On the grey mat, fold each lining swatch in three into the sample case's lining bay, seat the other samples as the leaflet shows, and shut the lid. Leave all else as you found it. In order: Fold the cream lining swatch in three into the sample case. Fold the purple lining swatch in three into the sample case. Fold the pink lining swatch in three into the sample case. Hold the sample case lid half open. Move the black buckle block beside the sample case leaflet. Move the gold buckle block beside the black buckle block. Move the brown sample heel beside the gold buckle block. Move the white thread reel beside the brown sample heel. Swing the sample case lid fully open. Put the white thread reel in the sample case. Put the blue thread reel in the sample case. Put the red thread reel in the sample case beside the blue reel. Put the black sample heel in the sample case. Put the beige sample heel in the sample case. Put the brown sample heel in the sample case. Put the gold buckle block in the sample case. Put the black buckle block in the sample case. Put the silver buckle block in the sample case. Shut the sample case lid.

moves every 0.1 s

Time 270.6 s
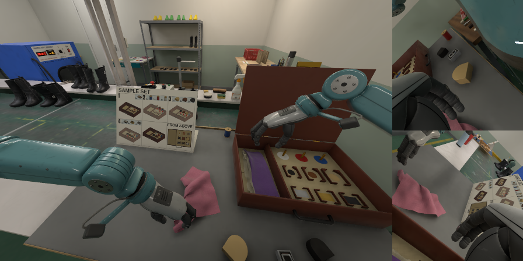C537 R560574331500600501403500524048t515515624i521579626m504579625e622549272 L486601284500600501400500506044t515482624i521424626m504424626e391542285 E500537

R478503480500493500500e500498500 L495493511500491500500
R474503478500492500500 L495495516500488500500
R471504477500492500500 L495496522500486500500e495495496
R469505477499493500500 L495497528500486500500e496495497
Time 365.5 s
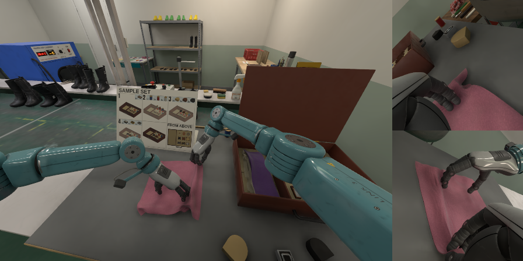C537 R507616347500600500417500444000t516543622i521556624m504559624e556557302 L479618311500600500402500521078t515500624i521407626m504407625e394556285 E500537

L502500515
L502500514
L502500511
L501500506
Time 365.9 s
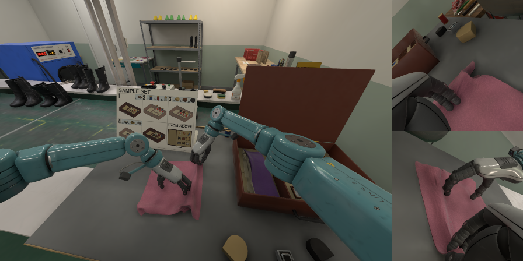C537 R507616347500600500417500444000t516543622i521556624m504559624e556557302 L480618316500600500402500521078t515500624i521407626m504407625e397557288 E500537

L500500500
L499500494
L498500488
L497500484
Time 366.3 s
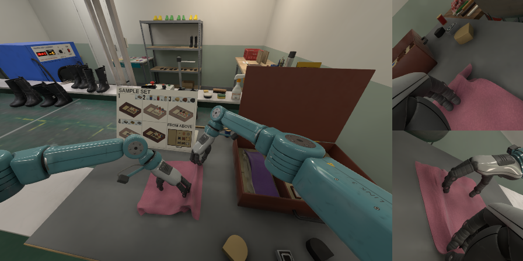C537 R507616347500600500417500444000t516543622i521556624m504559624e556557302 L479618313500600500402500521078t515500624i521407626m504407625e396557287 E500537

L497500481
L497500478e489495493
L497500476
L496500475
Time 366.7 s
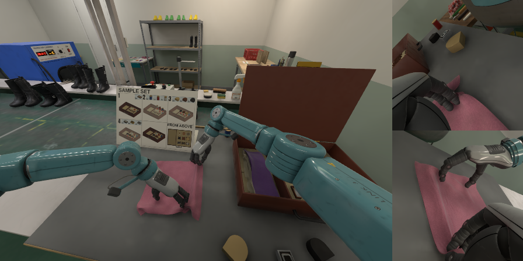C537 R507615346500600500417500444000t516543622i521556624m504559624e556557302 L478617303500600500402500521078t515500624i521407626m504407625e392555283 E500537

L496500475500500500500
L497500475
L497500478
L497501480
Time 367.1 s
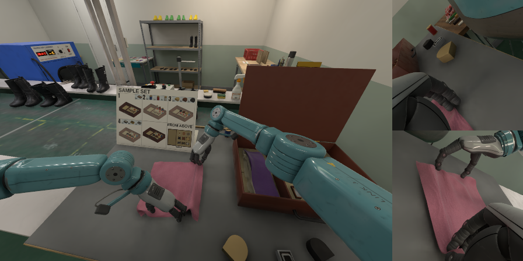C537 R507615346500600500417500444000t516543622i521556624m504559624e556557302 L476617293500600500402500521078t515500624i521407626m504407625e387555279 E500537

L498501483
L498500486
L498500490
L499500493t500498500i500501500m500502500
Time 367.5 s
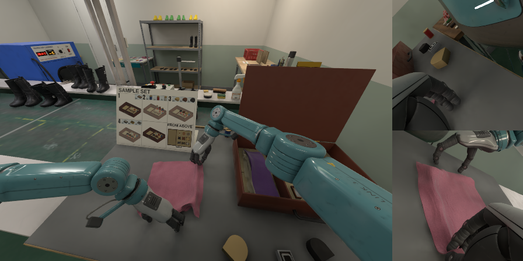C537 R507615346500600500417500444000t516543622i521556624m504559624e556557302 L476617288500600500402500521078t515500624i521407626m504407625e385556277 E500537

L500499496t500496500i500502500m500501500
L501497498t500498500i500501500m500502500
L503492500t500498500m500501500
L505488501t500494500i500504500m500503499
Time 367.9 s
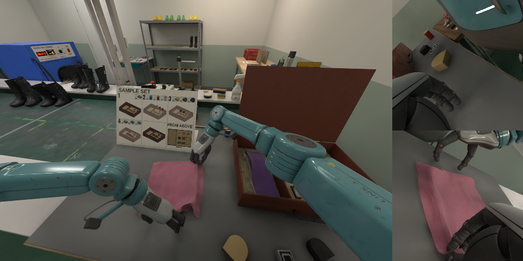C537 R507615346500600500417500444000t516543622i521556624m504559624e556557302 L476615287500600500402500521073t515497624i521408626m504408625e385555277 E500537

L506486502t500496500m500505500
L506485502t500495500i500504500m500505500
L506485502i500504500m500505500e504491506
L505487502t500496500i500502500m500501500e505491506
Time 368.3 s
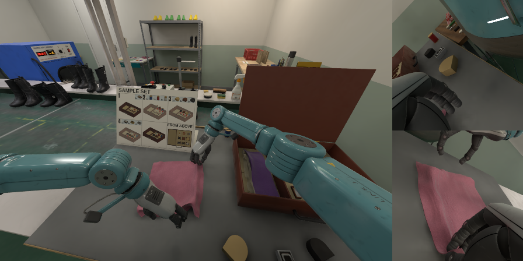C537 R507615346500600500417500444000t516543622i521556624m504559624e556557302 L479609288500600500402500521062t515491624i521414626m504414625e387552279 E500537

L503493501t500499500m500502500
L501498501t500497500i500502500
Lt500501500
Li500501500
Lt500501500
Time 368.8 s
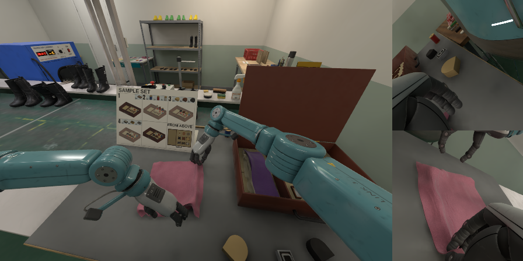C537 R507615346500600500417500444000t516543622i521556624m504559624e556557302 L479608288500600500402500521060t515490624i521416626m504415625e387551280 E500537

L503500504500499500500i500501500m500501500
L506500509500498500500i500499500m500501500
L507500512500497500500t500496500i500503500m500501500
L507501513500497500500t500498500i500502500m500502500
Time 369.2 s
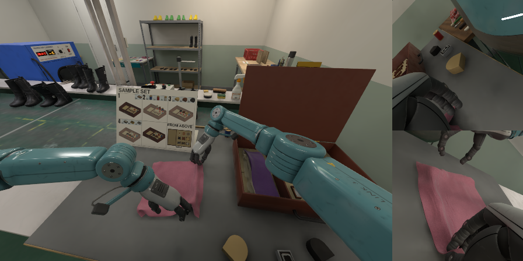C537 R507616346500600500417500444000t516543622i521556624m504559624e556557302 L482608292500600500402500518057t515489624i521417626m504416625e389551282 E500537

L508501513500497500500t500496500i500503500
L508501513500496500500t500499500i500501500m500502500
L508501512500496500500t500497500i500502500
L507501511501496500500t500501500i500501500
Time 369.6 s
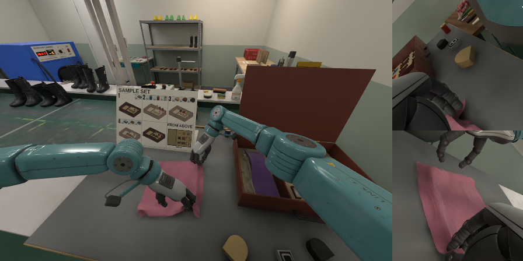C537 R507615346500600500417500444000t516543622i521556624m504559624e556557302 L485608297500600500401500512053t515486624i521419626m504418625e393552285 E500537

L506502510501496500500t500496500i500503500m500501500
L505502509500496500500t500501500i500501500
L503504507500497500500t500501500m500501500
Rt500506498i499495499 L503507505500498500500t500501500m500501500
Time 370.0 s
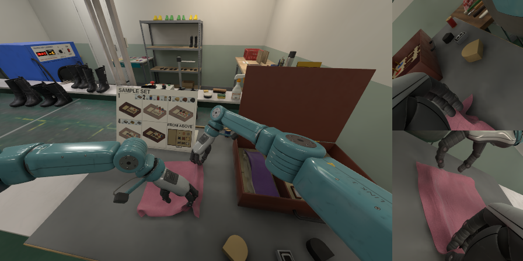C537 R507615346500600500417500444000t516543622i521556624m504559624e556557302 L487610301500600500400500507052t515487624i521420626m504419625e395552287 E500537

R500500500500501500500t500505498i499496499m500498499 L502511504
R501500501500503500500t500504498i500497499 L502514504500499500500i500501500
R501501501500503500500t500501500i500499500m500499500 L501515503i500500499m500501500
R502501501500503500500t499495501i500503501m500502501 L501514502i500500499
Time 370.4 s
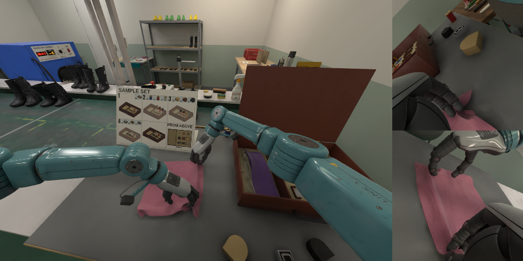C537 R507616347500600500415500447001t516542623i521556624m504558624e558558302 L488616302500600500400500506051t515487624i521421625m504420625e396555287 E500537

R502501501500504500500t499486502i500510501m500508501 L501510501i500499500e502501501
R503501501500504500500t499490502i500505501m500503501 L501505501500499500500
R503501501500504500500t500489501i500508500m500506500
R503502501500504500500t500496500i500502500m500501500
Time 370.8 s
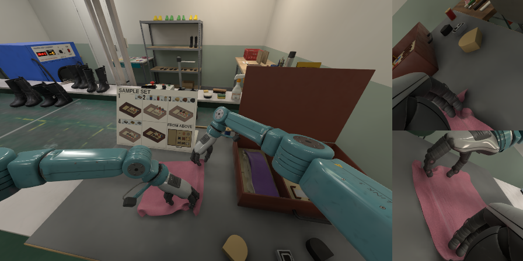C537 R508616347500600500412500453020t515529624i521564625m504564625e561558302 L488618303500600500400500505051t515487624i521421625m504420625e397556288 E500537

R503502501500504500500t500493500i500507500m500507500
R504502502500505500500t500498500i500502500m500502500e511499499
R505502502500507501500t500493500i500506500m500507500e514499500
R505502502500507501500t500493500i500506500m500506500
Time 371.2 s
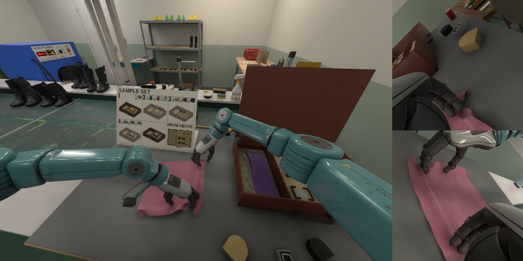C537 R510617348500600500408500460031t515524624i521570625m504570625e566558302 L488618303500600500400500505051t515487624i521421625m504420625e397556287 E500537

R508502503500506500500
R510501504500505500500
R512500505500504500500
R515500506500504500500
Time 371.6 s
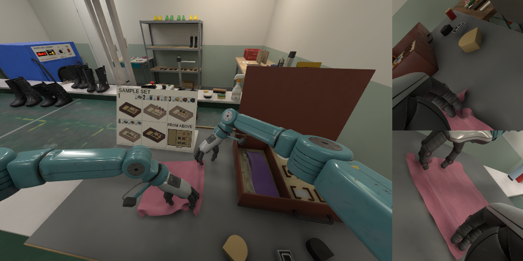C537 R515617350500600500406500467040t515519624i521574625m504574625e570559301 L488618303500600500400500505051t515487624i521421625m504420625e397556287 E500537

R516500506500504500500
R515501506500504500500
R513500506500503500500
R511500505500503500500i500501500m500501500
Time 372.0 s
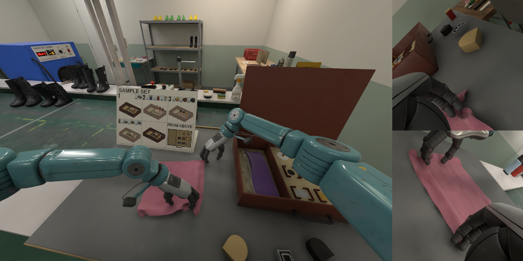C537 R521618352500600500404500472040t515519624i521574625m504574625e574559301 L488618303500600500400500505051t515487624i521421625m504420625e397556287 E500537

R507499504500504500500
R503498502500505500500t500498500i500502500m500502500 Li500500501
R498492500500505500500
R494486498500506500500t500497500i500502500m500502500
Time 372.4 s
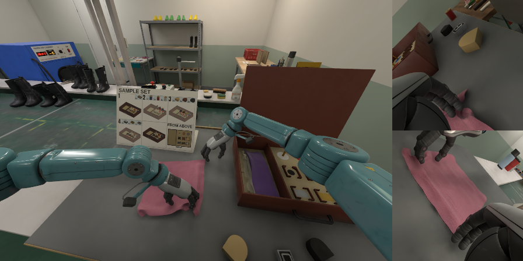C537 R521615353500600500402500479043t515518624i521576625m504576625e577558300 L488617303500600500400500505051t515487624i521421626m504420625e397556287 E500537

R490482497500506500500i500502500m500502500
R488482497500506500500t500498500i500502500m500502500e507488501
R487487497500506500500 Li500499499
R485493496500505500500
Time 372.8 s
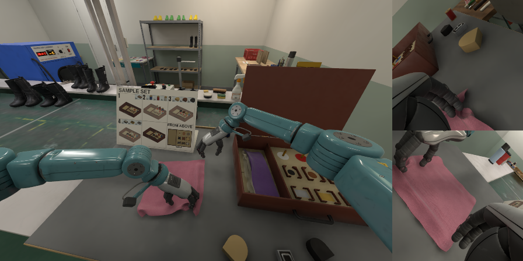C537 R516609351500600500401500488047t515516624i521578625m504578625e580554300 L488617303500600500400500505051t515487624i521421626m504420625e397556287 E500537

R483496495500505500500
R481498495500505500500t501499500i500501500m500501500
R480499494500505500500 Li499500500
R478500494500505500500
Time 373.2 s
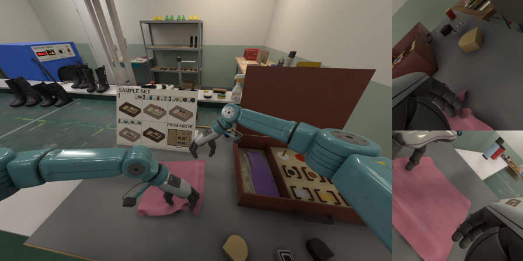C537 R508608349501600500400501496048t515515624i521579625m504579625e579554301 L488617303500600500400500505051t515487624i521420625m504420625e397556287 E500537

R478500494500505500500
R478500494500504501500t500499500
R479499495500504501500
R482500495500503500500e492495502
